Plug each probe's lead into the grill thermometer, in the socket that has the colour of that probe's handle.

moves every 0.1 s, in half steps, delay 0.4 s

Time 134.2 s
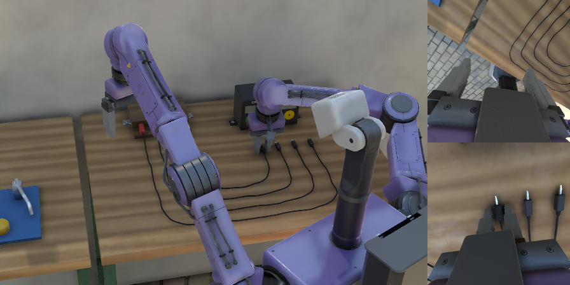C536 R544806661496598517597500524021e628755635 L459739589500600500579500561094e498726527

hold
hold
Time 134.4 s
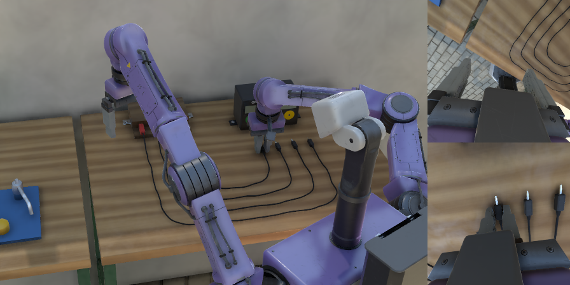C536 R544806661496598517597500524011e628755635 L459739589500600500579500561094e498726527

R507484510
R518468524
R536460552
R553462577e527508500
R563470594e529516504
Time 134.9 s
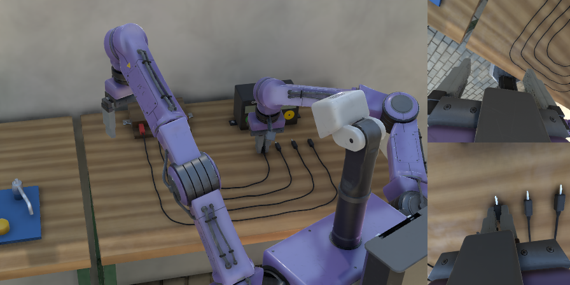C536 R544806661496598517597500524011e628755635 L459739589500600500579500561094e498726527

R567476597500502500500e525518506
R552484579
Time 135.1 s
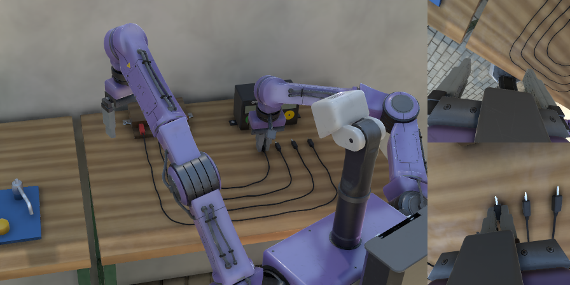C536 R545803663496598517597500524011e629754634 L459739589500600500579500561094e498726527

R535490554
R516496528
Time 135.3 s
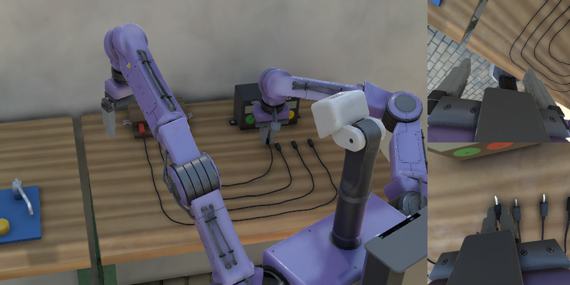C536 R549800669496598517597500524011e631755635 L459739589500600500579500561094e498726528

hold
hold
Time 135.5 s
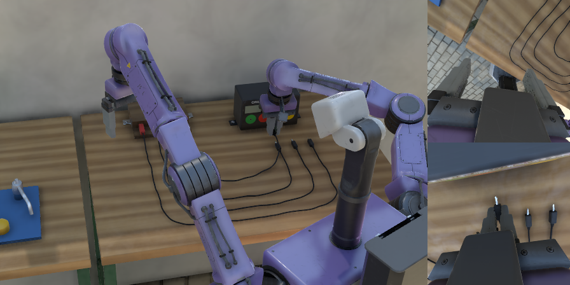C536 R555798677496599516597500524011e633756635 L459739589500600500579500561094e498726527

hold
R500500500
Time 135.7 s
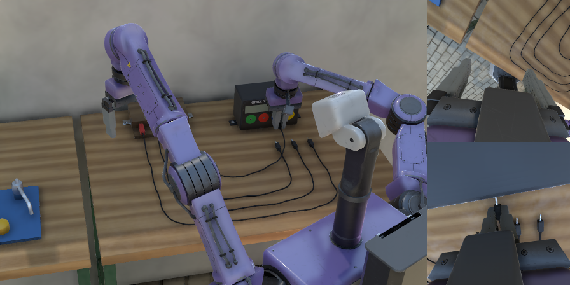C536 R557798682496599517597500523011e633757635 L459739589500600500579500561094e498726527

hold
R499500503
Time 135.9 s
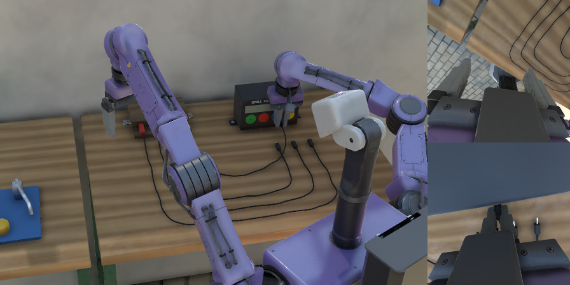C536 R558798683496598517597500523011e633757635 L459739589500600500579500561094e498726527

R498498505
R498498510
R497498512
R496500520
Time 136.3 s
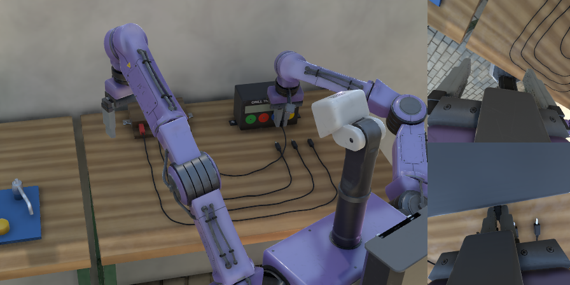C536 R558798683496598517597500523011e633757635 L459739589500600500579500561094e498726527

R493500528503500501500
R491500533
